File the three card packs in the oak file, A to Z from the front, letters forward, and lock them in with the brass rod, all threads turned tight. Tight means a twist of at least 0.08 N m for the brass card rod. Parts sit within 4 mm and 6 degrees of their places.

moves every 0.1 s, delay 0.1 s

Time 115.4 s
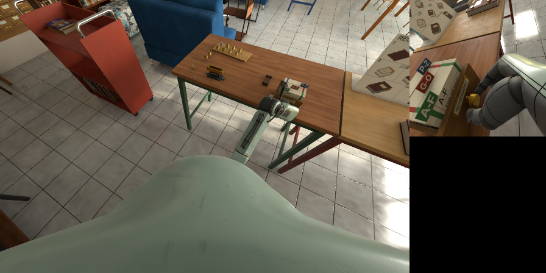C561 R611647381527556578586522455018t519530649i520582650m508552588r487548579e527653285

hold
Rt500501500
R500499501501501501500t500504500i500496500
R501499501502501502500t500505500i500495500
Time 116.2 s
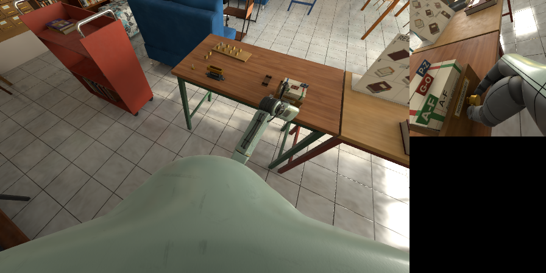C561 R612647381526555580585527454010t519536649i521578651m508553590r487548579e527653285

R502501499508500514500t501508497i501490497m500500498r500500499
R503502498514500524500t502516495i503481494m500499496r500500496
R503501498516499530500t503520493i504478492
R503501498517499532500m500500496r500500496
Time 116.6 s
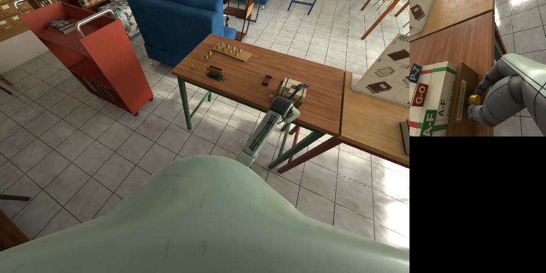C561 R612647381509545589570561462007t519538648i521575650m508552586r487548576e534651285

R503502498517499532500i503480493m500500496r500500497
R502502498517499531500t503520494m500500496r500500497
R502503498518499532500m500500496r500501497
R502503498518500533500
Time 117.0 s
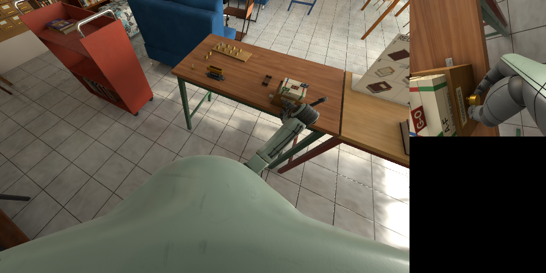C561 R612648381493520598531593483006t518537648i521574649m508552581r487549572e543648281

R501502498515500527500t505521493i503482494m500500496r500501497
R501500498508499514500
Rt507522493m500501497r500501497
hold
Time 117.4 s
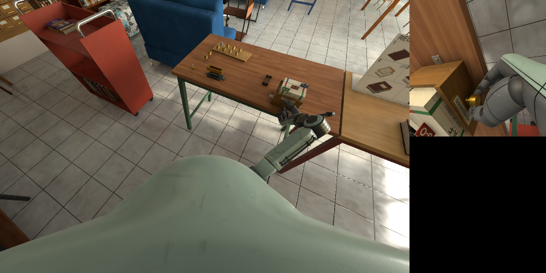C561 R612648381489505599507600496007t517537648i521573649m508553577r487550569e547647278

R501499498
R501499498500500499500t504512497i501490497
R501499498500500498500t500501500i500499500m500499501r500500501
R501499498499500496500t500499500i500501500
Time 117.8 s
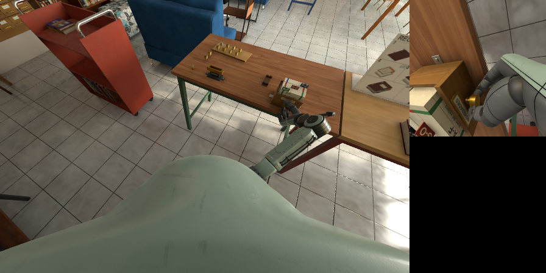C561 R612648381489505599509600496008t517536648i521574649m508553577r487550568e547647278

R501498498497500493500
R499498500493500488500t501500500
R498498501488501479500t500499500i500499500
R498497501485501473500t500496500i500503500
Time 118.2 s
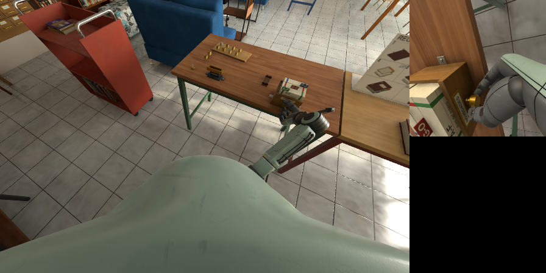C561 R612647381490515598523596488010t517535649i521576650m508553577r487550569e545648279

R498496501484500471500t500496499i500503499
R498496502484500471500
R498497502484501470500t501498500i499502500m500500505r500498504
R497498502487501476500t502499501i499502501m500500507r500499506
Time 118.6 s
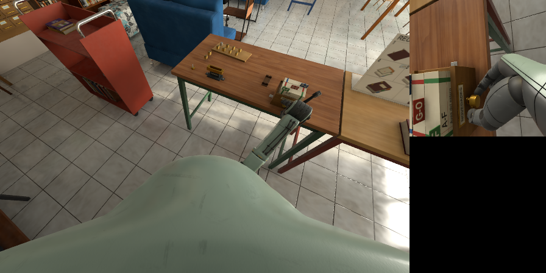C561 R612647381505542591565567465016t517531648i521580649m508552579r487550570e536650284

R497499501493501488500m500500507r500499507
Rm499500506r500499506
Rt501500500m499499504r500499505
Ri500501500m500500503r500500503
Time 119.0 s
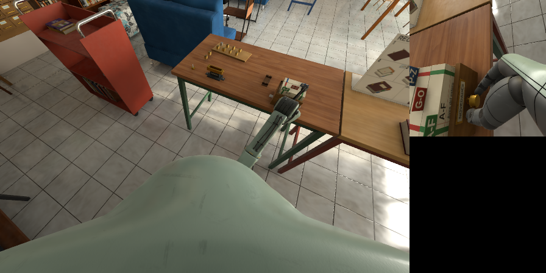C561 R612647381510547588572558461017t519530649i520581650m508552587r487548578e534651285

Rt501504500i500498500m500501502
R500500501t500505500i500496500
R501501500501499502500t500505500
R500500500502499503500t500505500i500496500
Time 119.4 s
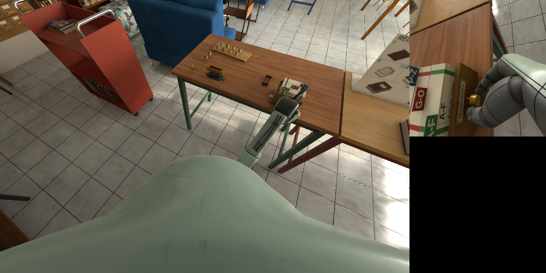C561 R612647381509546588571559462012t519535649i520579650m508552589r487548580e534651285

R500500500502500504500t500504500i500496500
R501500500503500505500t500504500i500498500
R501501499506500510500t500503499i500496499
R502502499511500520500t502511497i502489497m500500498r500500497
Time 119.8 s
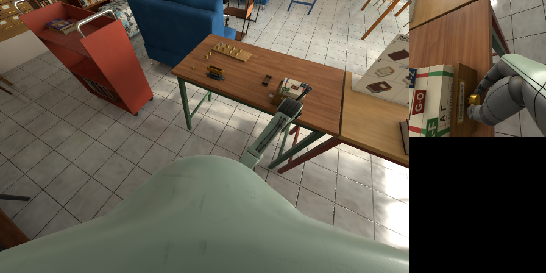C561 R612647381505541591565568465009t519537649i520577650m508553589r487548580e536650284

R503503499514500527500t503519494i503481494m500500496r500500496
R503502498516499529500t503521493i503480493
R502502498516499530500t505522493m500500496r500500497
R501502498516499530500i503482494m500500496r500500497
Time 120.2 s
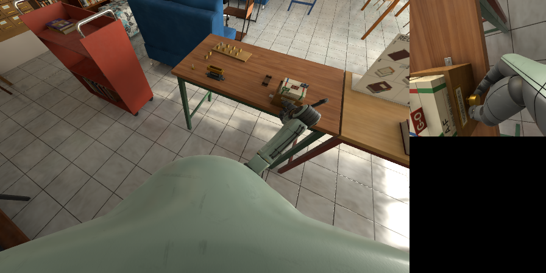C561 R611648381491519598529594484005t516539648i521573649m508553585r487548575e544648281

R502501497514500524500t507522493m500500496r500500497
R504500496507500512500m500500496r500501497
R505499495502500503500t508520493m500500496r500501497
hold
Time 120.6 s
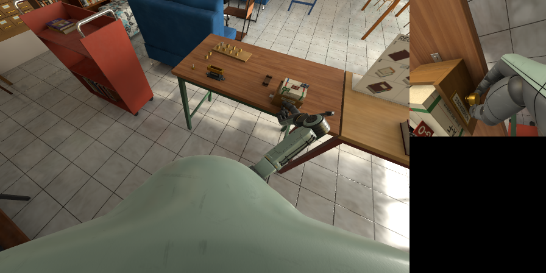C561 R611648381488505599508600496003t516541648i521572649m508553579r487549571e547647278

Rm500500497r500501497
Rt504511497i501491497m500500499r500500499
R504499494t500501500i500499500m500500501r500500501
Rt500499500i500501500m500500502
hold
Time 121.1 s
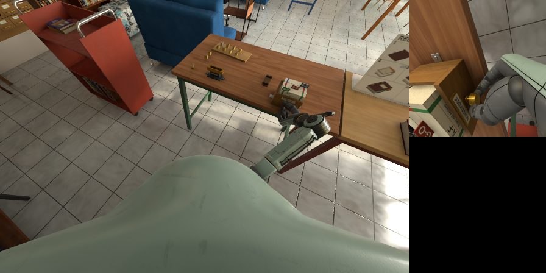C561 R611648381488505599508600496005t515539648i521575650m508553578r487550570e547647278

R501500496t501500499i500499499
R499501498i500499499
R497500495t501498499i500502499
R492499486499500499500t503492500i499508500m500500502r500499504
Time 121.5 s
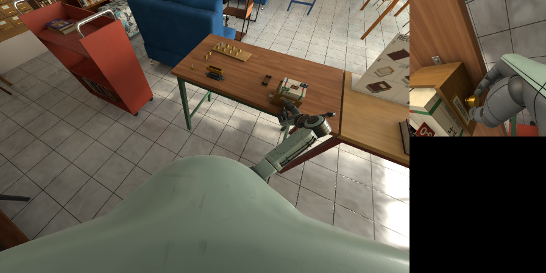C561 R612648380489505599508600496010t515536648i521576649m508553579r487550571e547648278

R489493479496498494500t504486500i498514500m500501505r500499506
R490483481490496486500t503487501i499514501m500500505r500499507
R492476485485494480500t502491501m500500507
R493473488483493477500m500499506r500500503
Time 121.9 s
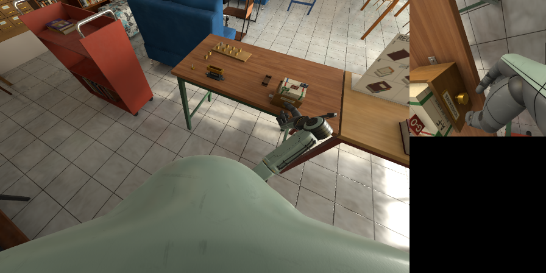C561 R607643372487517598522596486031t519522648i519592650m508553584r487548578e544649277

R493473490483493477500i500500501
R492473490483493477500i500499500
R492473491483493477500i500499500
R492473491483493477500
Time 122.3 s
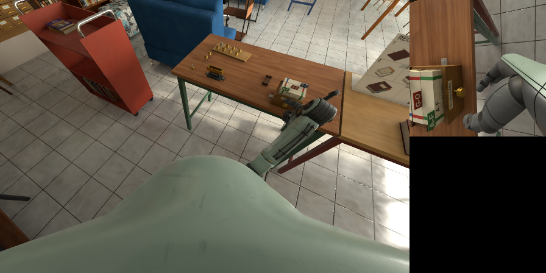C561 R604633366488546588556577468034t520519649i520592650m508552589r487549579e544646285

R493478493486495482500
R496489497493498491500
hold
hold
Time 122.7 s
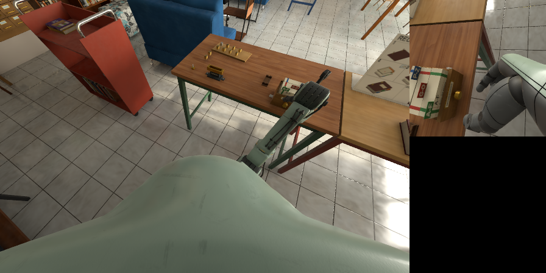C561 R603627363495561579572557461034t520519649i520592650m508552589r487549580e543644289

hold
hold
hold
hold
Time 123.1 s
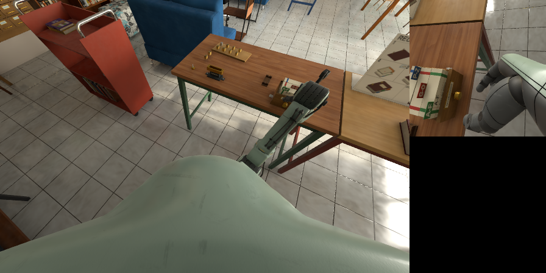C561 R603627363495561579572558461034t520519649i520592650m508552589r487549580e543644289

hold
hold
hold
hold
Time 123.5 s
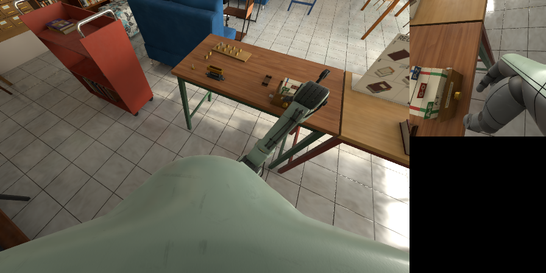C561 R603627363495560579572558461034t520519649i520592650m508552589r487549580e543644289

done
